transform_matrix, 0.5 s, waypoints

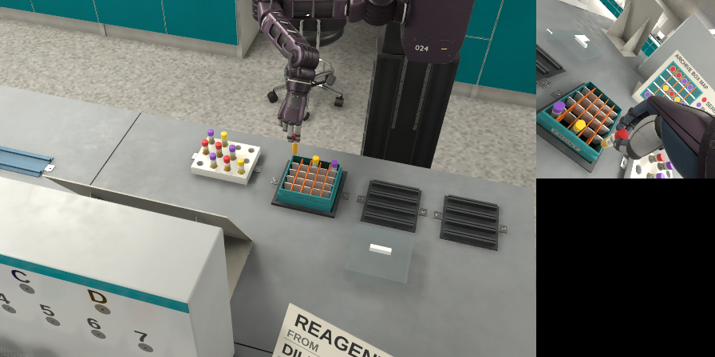R 430 -361 134, 0 0 -100, 98 -19 0, 10, tips 12 26 104, 20 48 106, 5 50 105, -8 35 48, -18 34 43. Base. Camera 1581 -299 1158, -69 -8 -72, -11 99 -1
matrix: 0.186 0.983 -0.004 0.430 0.983 -0.186 -0.004 -0.361 -0.005 -0.003 -1.000 0.134; gripper: 0.010; thumb: 0.012 0.026 0.104; index: 0.020 0.048 0.106; middle: 0.005 0.050 0.105; ring: -0.008 0.035 0.048; little: -0.018 0.034 0.043
base: 0.000 0.000 0.000

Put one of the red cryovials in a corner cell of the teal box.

matrix: 0.178 0.984 -0.003 0.432 0.984 -0.178 0.005 -0.356 0.004 -0.004 -1.000 0.120; gripper: 0.000; thumb: 0.014 0.039 0.100; index: 0.018 0.041 0.103; middle: 0.005 0.044 0.103; ring: -0.009 0.035 0.047; little: -0.017 0.034 0.044
